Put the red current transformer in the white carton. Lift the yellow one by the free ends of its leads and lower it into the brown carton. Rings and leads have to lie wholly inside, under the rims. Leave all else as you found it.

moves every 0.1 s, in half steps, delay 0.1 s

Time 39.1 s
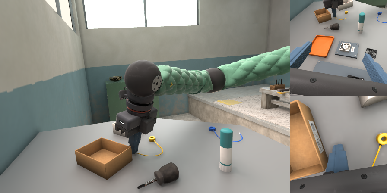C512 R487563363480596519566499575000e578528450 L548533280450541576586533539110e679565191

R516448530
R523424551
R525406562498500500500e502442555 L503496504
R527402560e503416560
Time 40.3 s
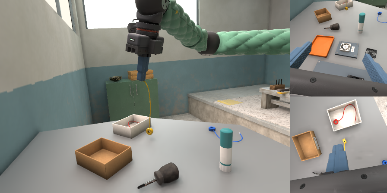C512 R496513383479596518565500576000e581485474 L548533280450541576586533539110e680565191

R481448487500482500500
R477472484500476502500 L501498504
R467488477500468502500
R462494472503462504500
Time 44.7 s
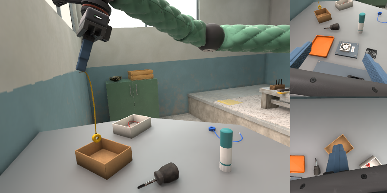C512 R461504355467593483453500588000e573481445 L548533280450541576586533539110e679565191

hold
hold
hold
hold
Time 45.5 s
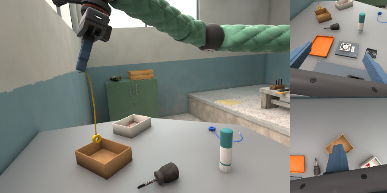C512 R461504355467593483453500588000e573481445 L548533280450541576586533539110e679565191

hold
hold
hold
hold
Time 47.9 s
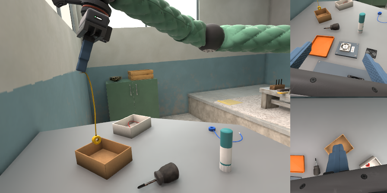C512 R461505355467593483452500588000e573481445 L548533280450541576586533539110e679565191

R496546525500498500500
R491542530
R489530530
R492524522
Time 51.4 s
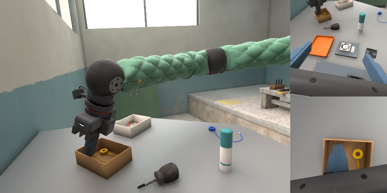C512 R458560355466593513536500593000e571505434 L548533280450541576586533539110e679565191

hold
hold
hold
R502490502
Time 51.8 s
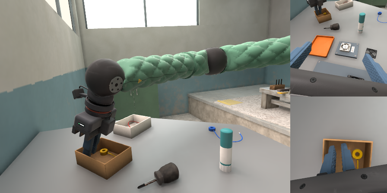C512 R458560356466593513536500593013e571505434 L548533280450541576586533539110e679565191

R502480502
R502462502
R503440504
R505416505
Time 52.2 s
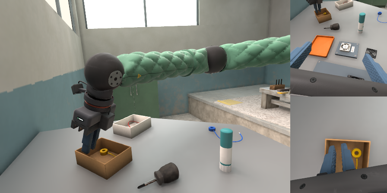C512 R458555356466593513536500593013e571504434 L548533280450541576586533539110e679565191

R510402508500498500500
R519394517500496500500
R536390532500494500500
R553396547500490498500
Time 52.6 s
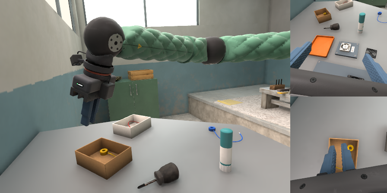C512 R460535358465593513534500594013e571495438 L548533280450541576586533539110e679565191

R568400561500486498500
R575418566500486498500
R578436571500486498500
R571464565499486496500
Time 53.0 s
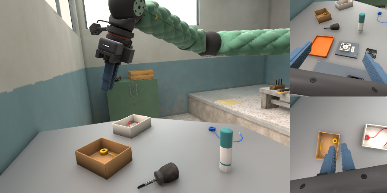C512 R474517370464593509525500597013e575486457 L548533280450541576586533539110e679565191

R560486552499488496500
R546496539500492498500
R529500523500494498500 L502498502
R514500512
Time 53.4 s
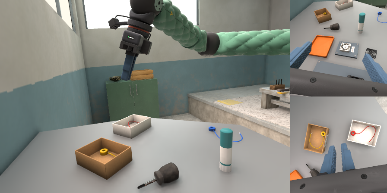C512 R485513379464593507518500598013e581486473 L548533280450541576586533539110e679565191

hold
hold
hold
R503496504
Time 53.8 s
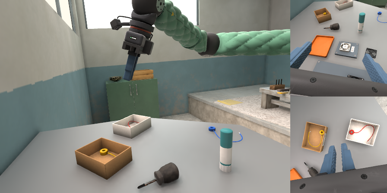C512 R486514380465594506517500599013e582486475 L548533280450541576586533539110e680565191

L502496502
hold
hold
hold
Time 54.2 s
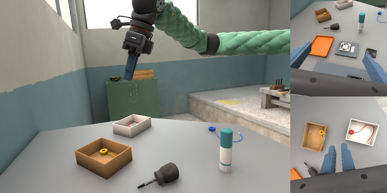C512 R486514380465594506517500599013e582486475 L548533280450541576586533539110e680565191

hold
hold
hold
hold
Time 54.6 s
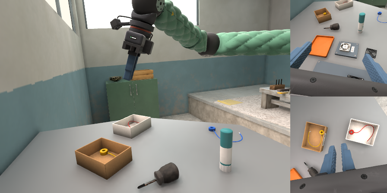C512 R486514380465594506517500599013e582486475 L548533280450541576586533539110e680565191

done
